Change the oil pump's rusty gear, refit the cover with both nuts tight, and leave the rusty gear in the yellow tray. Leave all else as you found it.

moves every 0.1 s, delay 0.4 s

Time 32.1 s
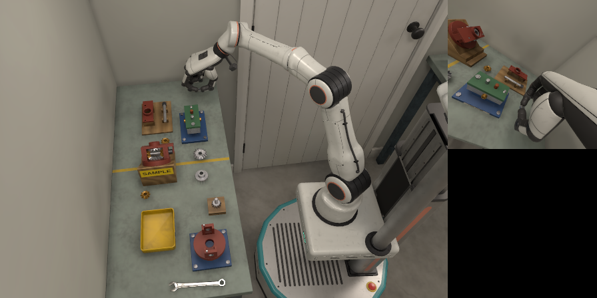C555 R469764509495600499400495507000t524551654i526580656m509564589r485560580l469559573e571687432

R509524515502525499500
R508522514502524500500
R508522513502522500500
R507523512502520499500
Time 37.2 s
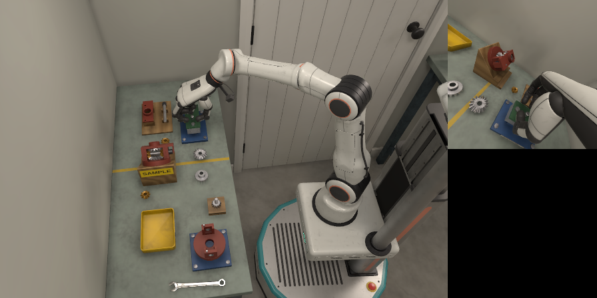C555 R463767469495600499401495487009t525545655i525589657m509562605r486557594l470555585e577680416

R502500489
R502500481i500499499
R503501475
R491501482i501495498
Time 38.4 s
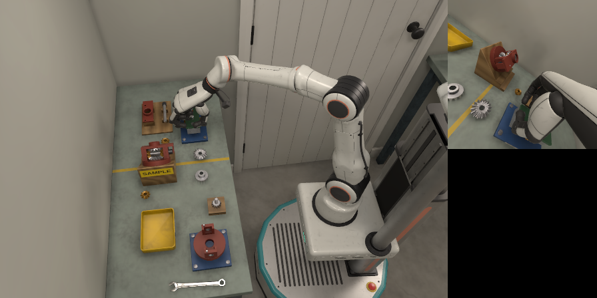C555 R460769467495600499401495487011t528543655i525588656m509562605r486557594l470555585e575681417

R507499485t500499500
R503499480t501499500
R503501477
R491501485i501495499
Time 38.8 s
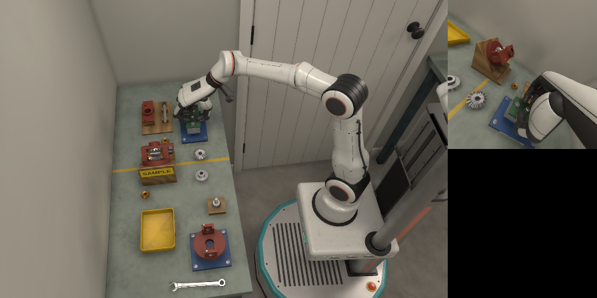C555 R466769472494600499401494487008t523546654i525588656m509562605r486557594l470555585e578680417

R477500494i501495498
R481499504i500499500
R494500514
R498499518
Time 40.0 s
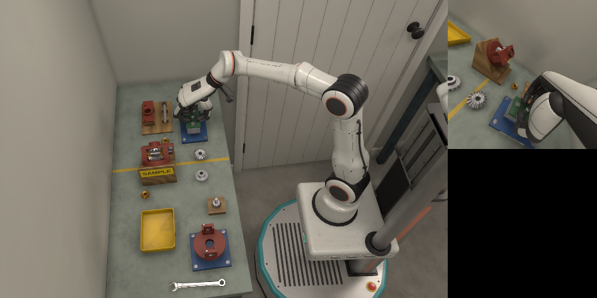C555 R466769472494600499401494487008t524546655i525588657m509562605r486557594l470555585e578680417

R477500494
R481500505i500499500
R494500513
R499499518
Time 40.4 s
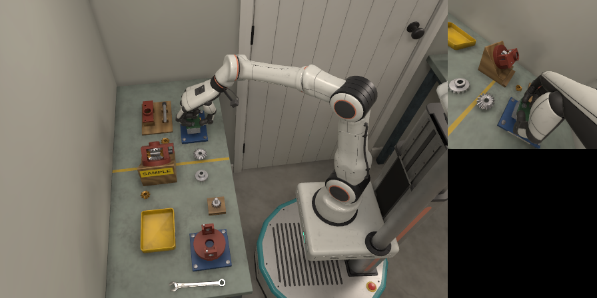C555 R466769465495600499401494488009t524545655i525589657m509562605r486557594l470555585e580680414

R498500519
R510501515t497504499
R524500506t499503499
R521499495
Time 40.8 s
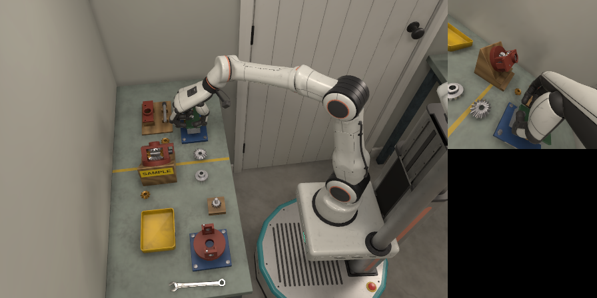C555 R460769467495600499401495487012t527542655i525588657m509562605r486557594l470555585e575681417

R508499485
R503500480t501500500i500500499
R503501479t501499500i501497498
R491501485i501495498
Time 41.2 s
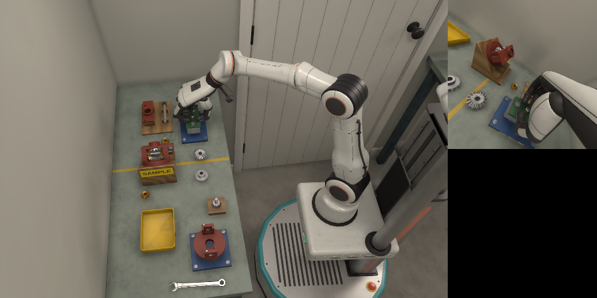C555 R466769472495600499401494487008t524546654i525588657m509562605r486557594l470555585e578680417

R477500494
R481500505i500499500
R494500514i500500501
R499498518
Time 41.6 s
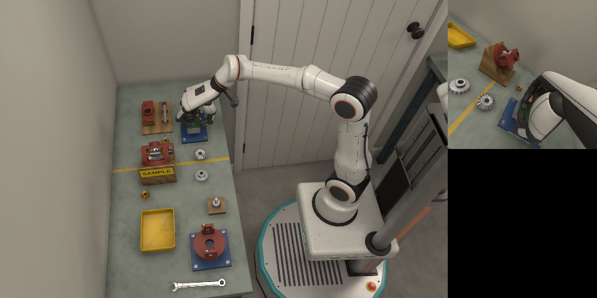C555 R466769465495600499401495488009t524545654i525589656m509562605r486557594l470555585e580680414

R498499519t497503500
R510501514t497504500
R524500506t499503500
R521498495
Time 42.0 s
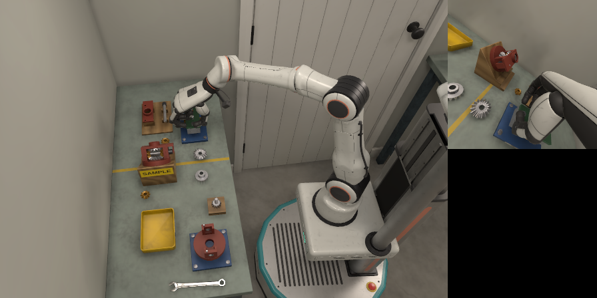C555 R460769467495600499401495487012t527542655i525588657m509562605r486557594l470555585e575681417

R507499485
R503500481t501499500
R504501481
R498502494i500495498
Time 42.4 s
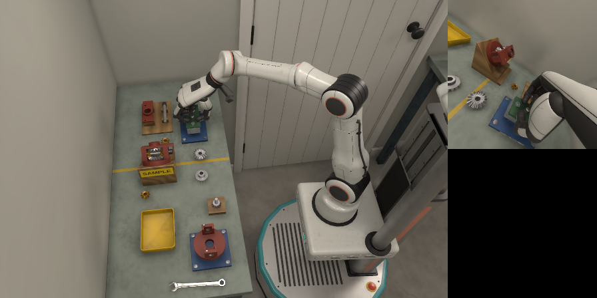C555 R466769472494600499401494487008t524546655i525588657m509562605r486557594l470555585e578680417

R488501507i500495498
R488499510
hold
Ri500501500
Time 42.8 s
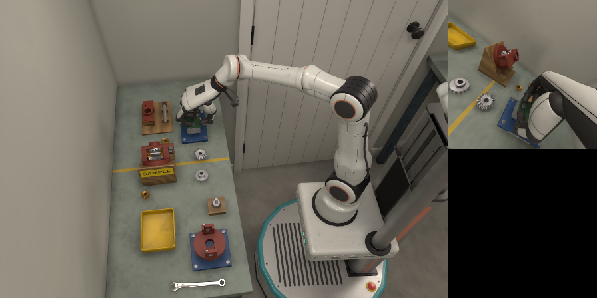C555 R467769466495600499401494487010t525545655i525590658m509562605r486557594l470555585e580680414

hold
hold
hold
R508499508
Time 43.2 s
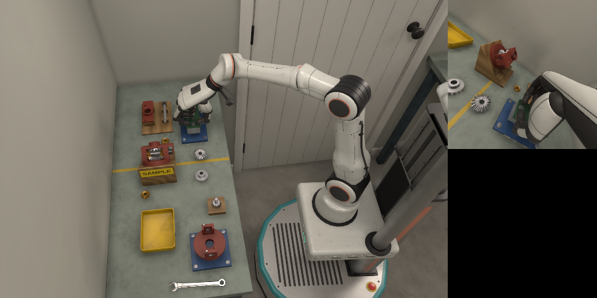C555 R463769468495600499401495487009t525545655i525587656m509562605r486557594l470555585e577681416

R513499514
R510499504
R503500489
R503500481
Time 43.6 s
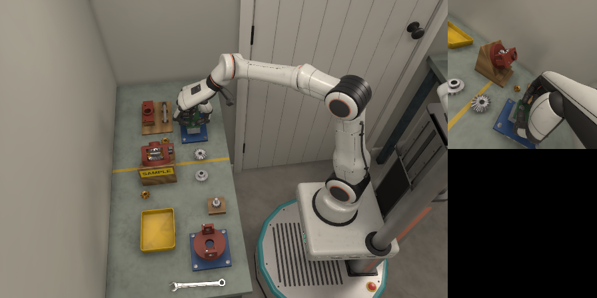C555 R464769470495600499401495487009t525545655i525588656m509562605r486557594l470555585e578681416

R503501478
R491502485i501495499
R477501494i501495499
R482500504i500499500
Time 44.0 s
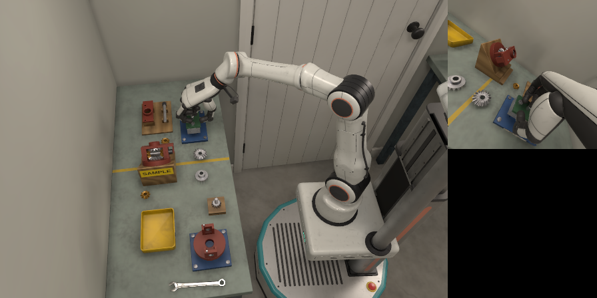C555 R466769468494600499401494488011t525545655i524592657m509562605r486557594l470555585e580680415

R495499513
R499498518t499501500
R498499520t497502500
R510501515t496504499
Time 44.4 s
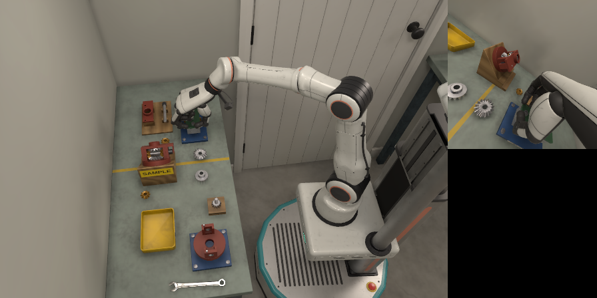C555 R460769465495600499401495487009t526544655i525587656m509562605r486557594l470555585e576681416

R524501506t498503499
R520498494
R508499485t501500500
R503500481
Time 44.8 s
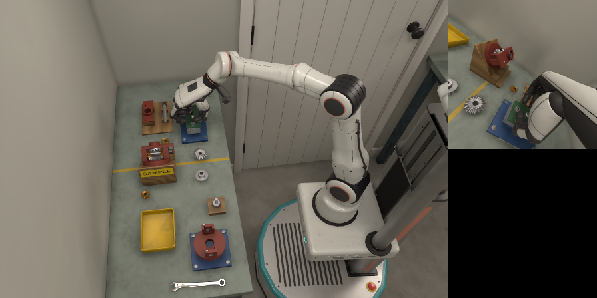C555 R461769472495600499401495487008t524545654i525588657m509562605r486557594l470555585e575682419

R503501480t501499500
R491502485
R478500493i501496498
R481499504i500499499
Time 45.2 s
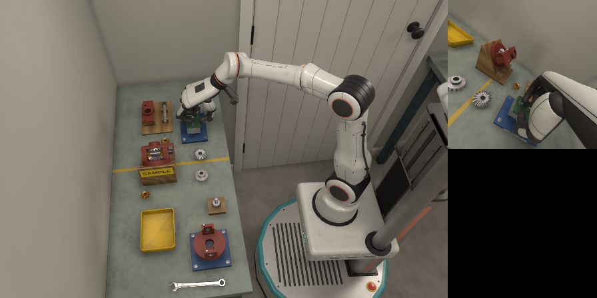C555 R466769468494600499401494488010t524546654i524592658m509562605r486557594l470555585e580680415

R494499514
R498499519
R498499519i500500501
R511500514t497505500
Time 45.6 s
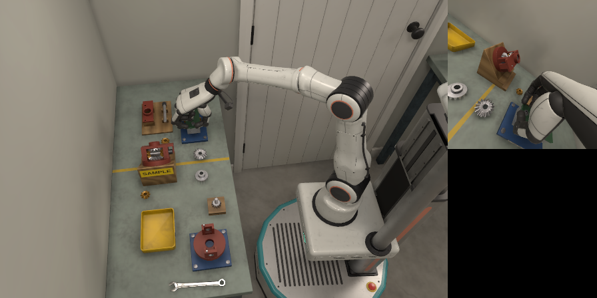C555 R460769465495600499401495487009t525544654i525588656m509562605r486557594l470555585e576681416

R524500506
R520498495t500501500
R507499485
R503500480t501499500i500499499
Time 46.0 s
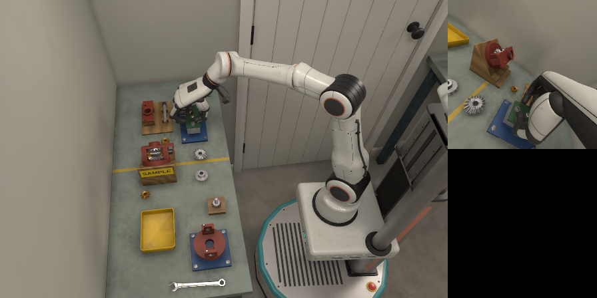C555 R462769472495600499401495487009t524545654i525588657m509562605r486557594l470555585e575682419

R504502479
R492502486i501495498
R477500494
R480499505i500499500
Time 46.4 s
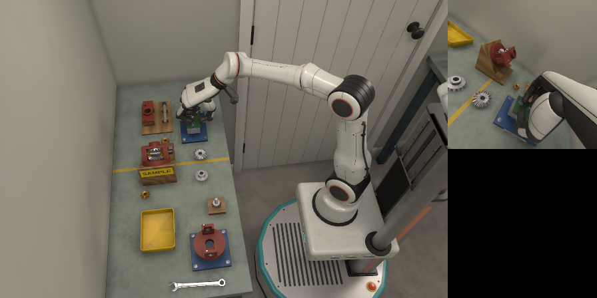C555 R466768468494600499401494488010t524546655i524592658m509562605r486557594l470555585e580680415

R494500514
R499499518i500501500
R498499519t496502499
R510500514t496505498
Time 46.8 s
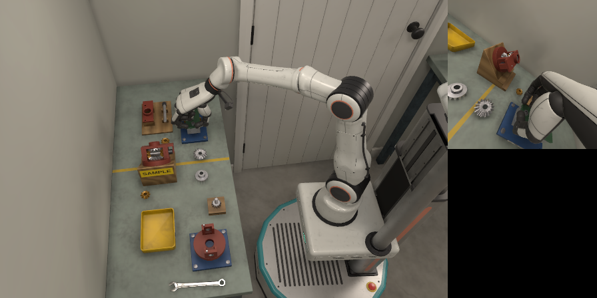C555 R460769465495600499401495487010t526544655i525588656m509562605r486557594l470555585e576681416

R524500506t498504498
R520498495t500501500
R507499485
R503500481i500499500
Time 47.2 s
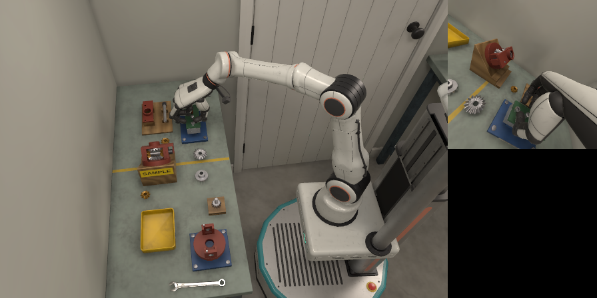C555 R461769472495600499401495487010t524545654i525589656m509562605r486557594l470555585e575682419

R504501480t501499500
R491502486i501495499
R477500494i500495499
R481499504i500499500
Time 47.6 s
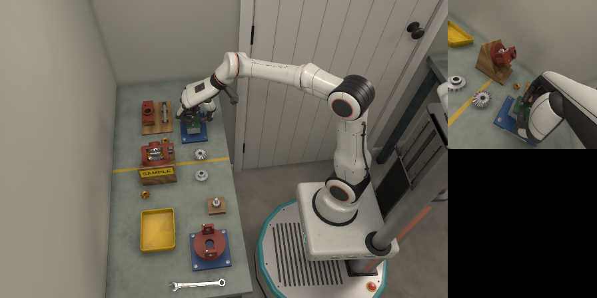C555 R466769468494600499401494488010t524546654i524592657m509562605r486557594l470555585e580680415

R494499513
R499499519t499501500i500501500
R497499518t497503500
R503500505t497505499
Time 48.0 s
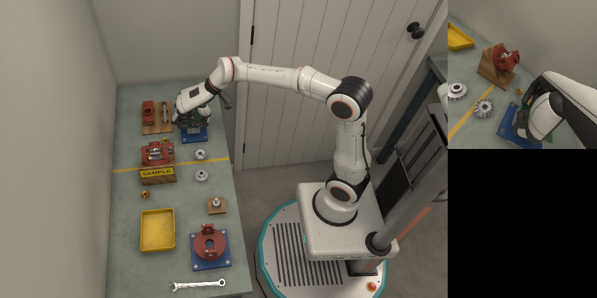C555 R460769465495600499401495487010t525544654i525587656m509562605r486557594l470555585e576681416

R512500491t499504499
R512499490
Rt501501500
Rt501499500
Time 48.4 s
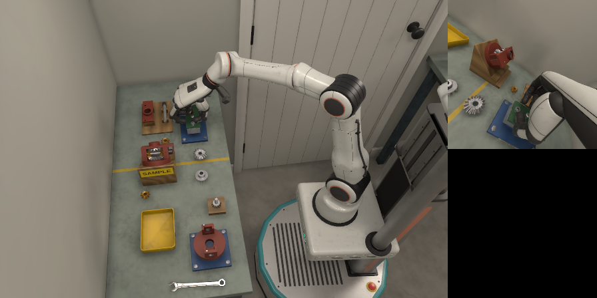C555 R460769471495600499401495487009t523545655i525588656m509562605r486557594l470555585e575682418

hold
R502499501
R508499508
R513499514
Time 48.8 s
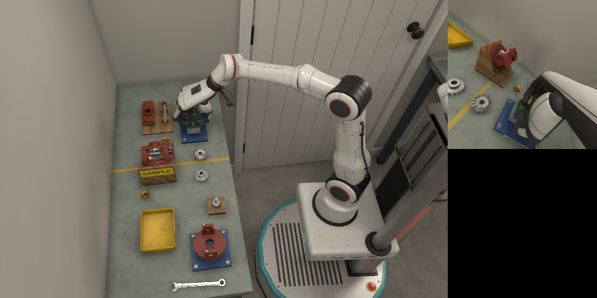C555 R463769468495600499401495487008t524546654i525588656m509562605r486557594l470555585e577681416

R509499504
R503499489
R503500481
R504501479i500497499
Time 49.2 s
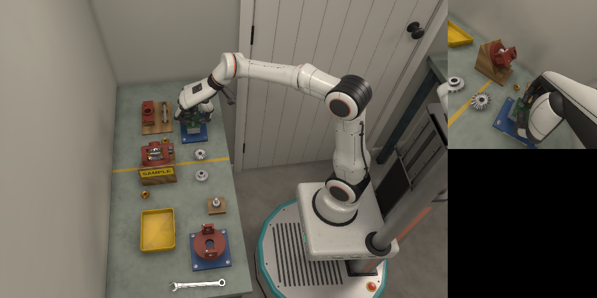C555 R466769472495600499401494487009t524545654i525589657m509562605r486557594l470555585e578681417

R491502485i501495499
R477501494i501495499
R481500504i500499500
R494499513
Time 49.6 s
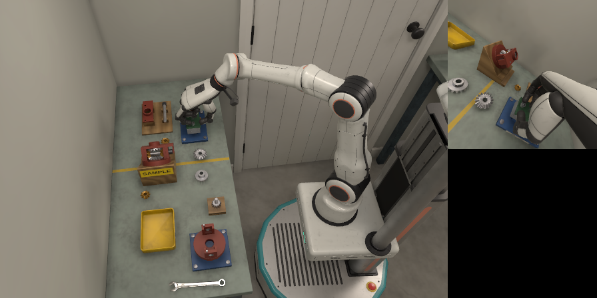C555 R467769466495600499401494488010t524545654i524591657m509562605r486557594l470555585e581679414

R498498519
R497499518i500501500
R504500505t497505499
R512499491t499504499
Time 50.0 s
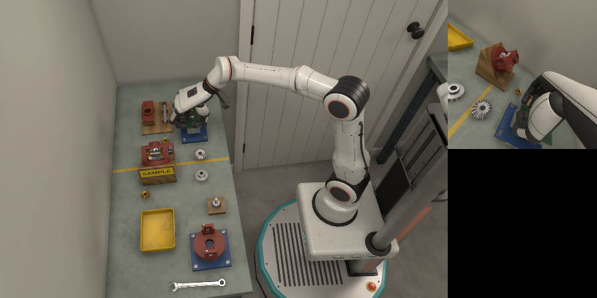C555 R460769466495600499401495487011t527542655i525588656m509562605r486557594l470555585e576681417

R511498490
R505499496
Rt501499500
hold
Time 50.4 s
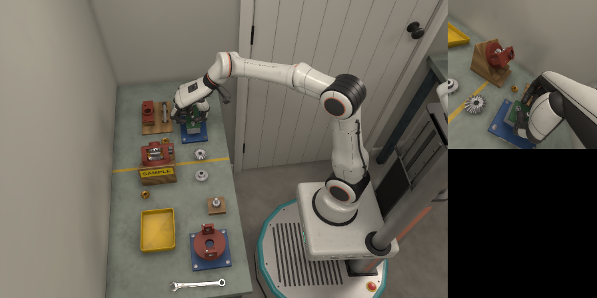C555 R462769469495600499401495487009t524545654i525588656m509562605r486557594l470555585e576681417

R502499501
R508499509
R512499514
R509499504
R503500488i500499500
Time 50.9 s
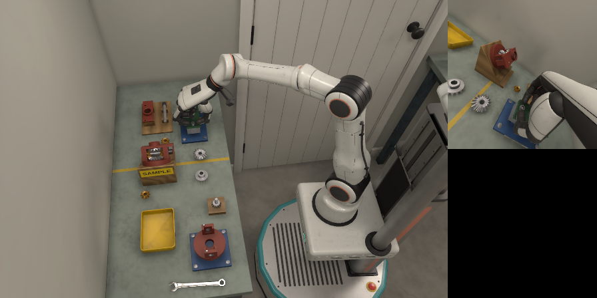C555 R463769468495600499401495487009t524545654i525588656m509562605r486557594l470555585e577681416

R503500480
R505501481
R498501495i501494498
R488500507
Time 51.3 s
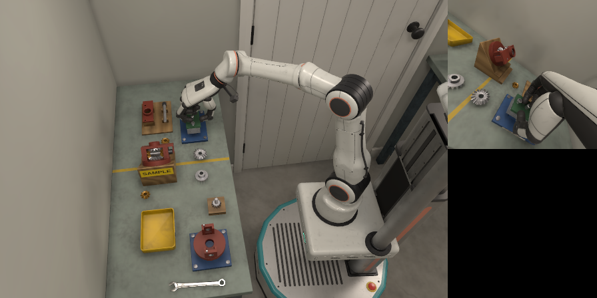C555 R466769471494600499401494488010t525545654i524590657m509562605r486557594l470555585e579680416

R489500508i500497499
R496500503
R500499500i500501500
hold
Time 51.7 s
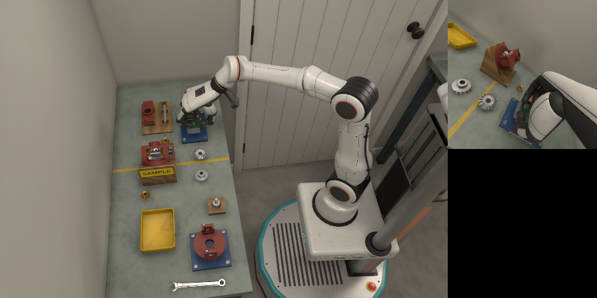C555 R465769467495600499401495487009t525545654i525588656m509562605r486557594l470555585e578680415

Ri500501501
hold
R501499499500505500500
R501499499500513500500
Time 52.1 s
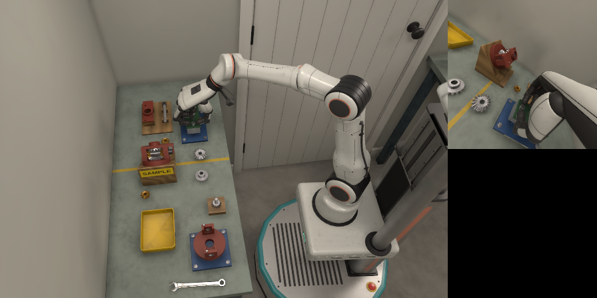C555 R463769468495600499401495487009t525545654i525588656m509562605r486557594l470555585e577681416

R501499499500518500500
R502499500501520500500
R501499500501516500500
R501499499501508500500
hold
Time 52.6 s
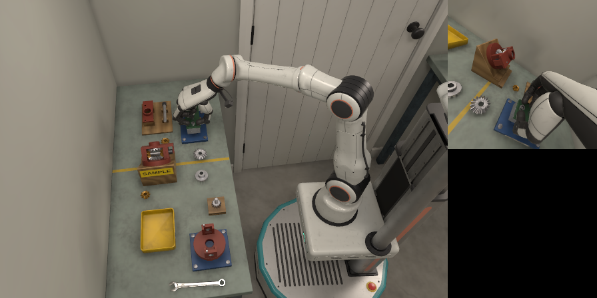C555 R463769468495600499400495500009t525545654i525588657m509562605r486557594l470555585e580679413

hold
R500499500
Rt500505501i501495500
hold
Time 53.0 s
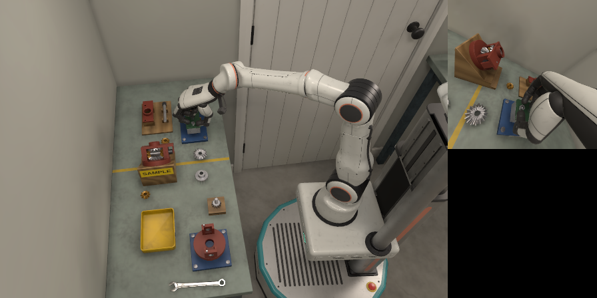C555 R463769468495600501402495519009t525545654i525588657m509562605r486557594l470555585e582679411

Rt500504500i500495500
R501500500t500503500i500495500
R501500500500499500500i500495500
Rt500499499i500499499
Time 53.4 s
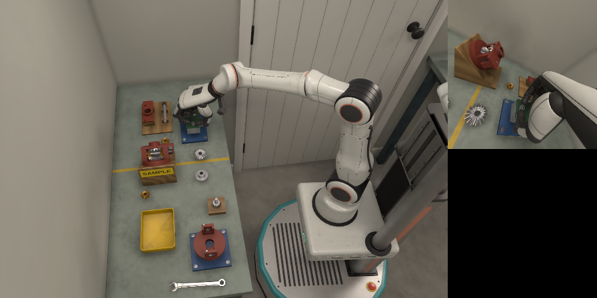C555 R463769468495600501402495518003t525549655i526584657m509562605r486557594l470555585e582679411

Rt500502498i501496498m500500498r500500498l500500498
Rt500505497i501494496m500499495r500500496l501500496
R501499500500494500500t500506497i501493496r500500496l501501496
R501499500500484500500t501507498i501492497m500500495r500500496l501501496
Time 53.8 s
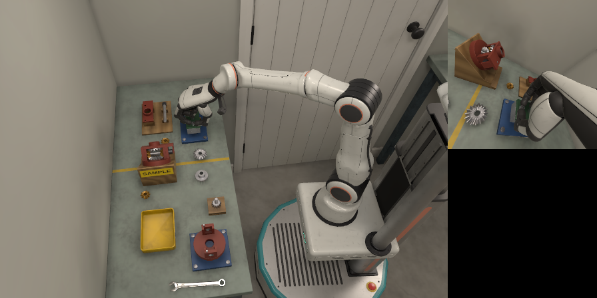C555 R463769468495600501402495517000t525550655i526581657m509562605r486557594l470555585e582679411

R500498500500476501500t501506498m500500495r500500496l501501496
R500498500500473501500m500500496r500501496
R500498499499473501500m500500496r500501496l500501497
R500498499499473500500m500500496r500501496l500501497
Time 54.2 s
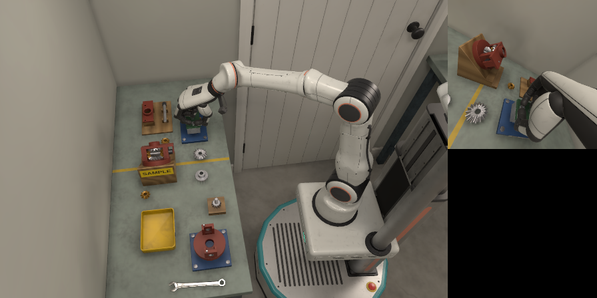C555 R463769468495600501400495507000t525551654i526581656m509561600r486557589l470556580e581679413

R500498500499472500500m500500496r499501496l500501497
R500499500499472500500m500501496r499501497l500501497
R500499499499473500500
R501499499499473500500m500502498r500502498l500501499
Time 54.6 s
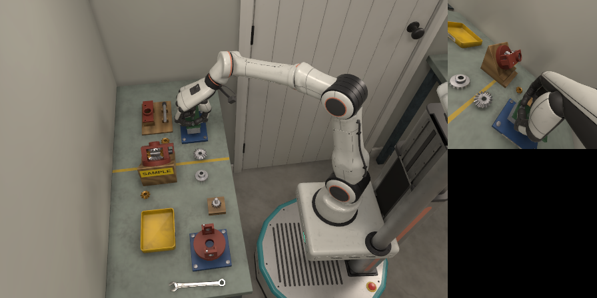C555 R463769468495600499406495467000t525551654i526580657m510562594r486558584l470557575e573683420

R501499499499473499500
R500499499499473499500
R500499499499473499500i502493496r499502499
R501500499499473499500
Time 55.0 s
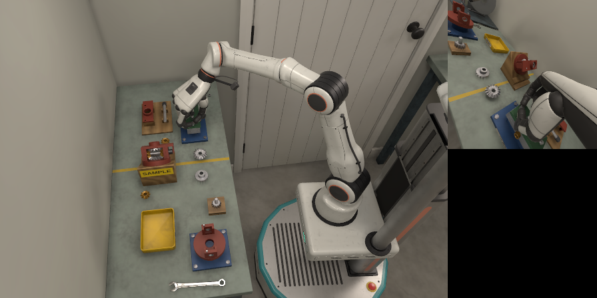C555 R463769468495600497428495431000t525551654i526580657m510563590r486559580l469559573e563689430

R501500499500479499500
R501499499500490499500
R501498500
R501496500
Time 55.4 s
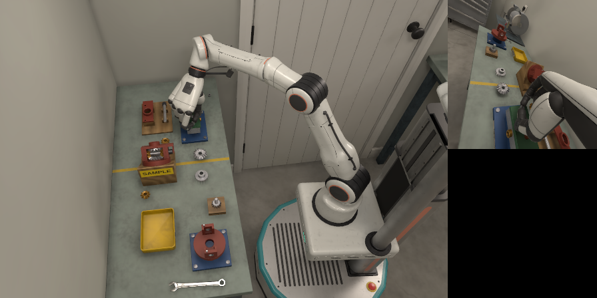C555 R462769467497600495461495408000t525551654i526580657m510564589r485561579l469559572e552699437

R500494500t499506498i501492496
R500492499
R501493499
Rt500508496i500495498
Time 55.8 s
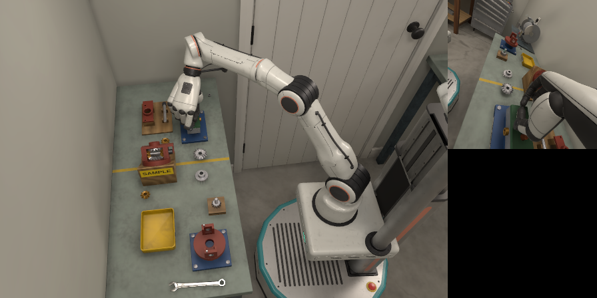C555 R463768467498600495469495405000t526552654i527580657m510564589r485561579l469559572e549701439

hold
hold
R503495498500505500500
R505491496500510500500
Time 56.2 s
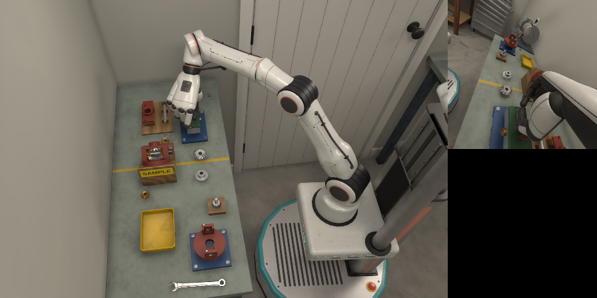C555 R462766468498600495469495405000t524551655i527577655m510564589r485561579l469559572e549702439

R508491494500517500500
R509496493500523500500
R511498492500526501500
R511498491500527501500
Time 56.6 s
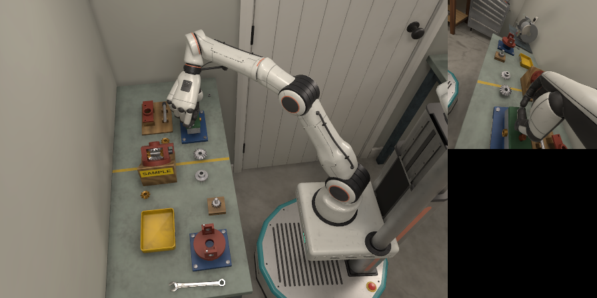C555 R463764467499600495462495407000t524551655i526577655m510564589r485561579l469559572e552699437

R512498491500528501500t502508496i501496499
R511499492501527501500
R511499492501527501500
R511499492501527501500
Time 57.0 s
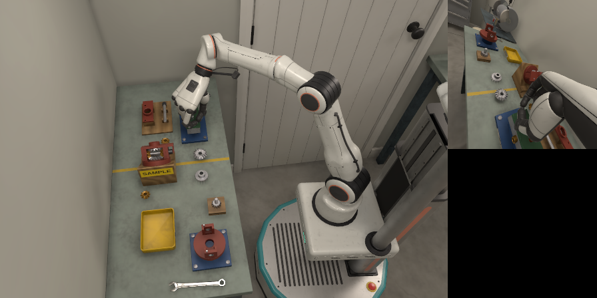C555 R467764464497600495431495428000t524551655i526577655m510564589r485561579l469559572e566687428

R511499492501527500500
R511499491501527500500
R510499491501527501500
R511499492501527500500
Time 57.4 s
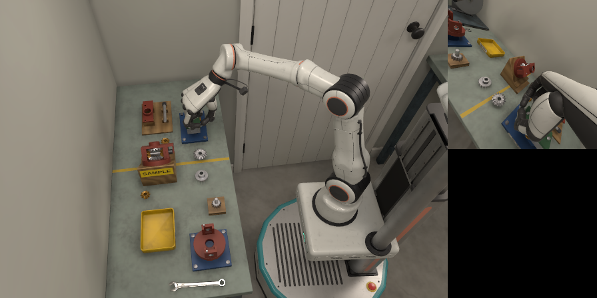C555 R471764461496600497408495461000t525551655i527577655m510564589r485561579l469559572e580680415

R510501492501525499500
R509503493501523500500
R508506494501521500500
R508508494501519500500t502509495i500497499
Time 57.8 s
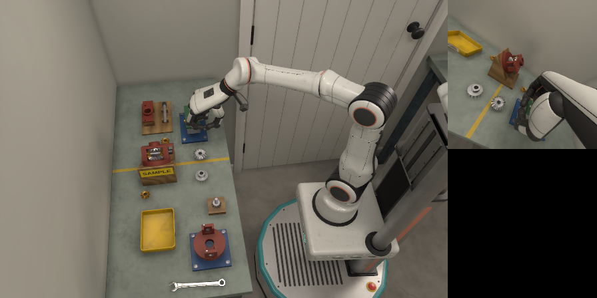C555 R476764458495600499400495502000t525551655i527577655m510564589r485561579l469559572e593677403

R507510494501518499500
R506511494501517499500
R506512495501517499500
R507512495501517499500
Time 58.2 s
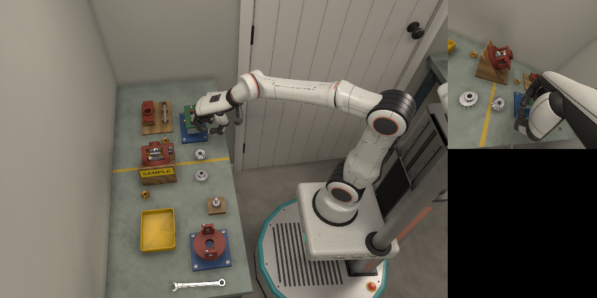C555 R479766455495600501406495534000t525552655i527577656m510564589r485561579l469559572e602677398

R507512495501518499500
R507514495501519499500
R507514495500520499500
R508517494500522499500
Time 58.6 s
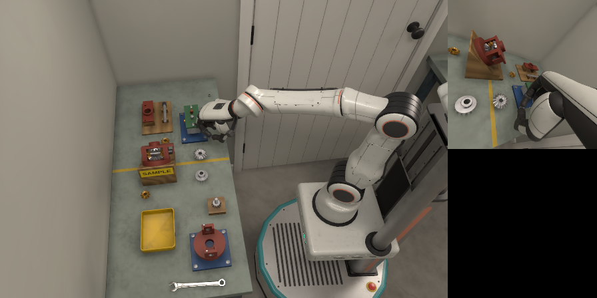C555 R482771453496600502418495557000t525552655i526577656m510564589r485561579l469559572e605677397

R509519493501525499500
R508519493501525499500
R508519494501523499500
R506519496500516499500
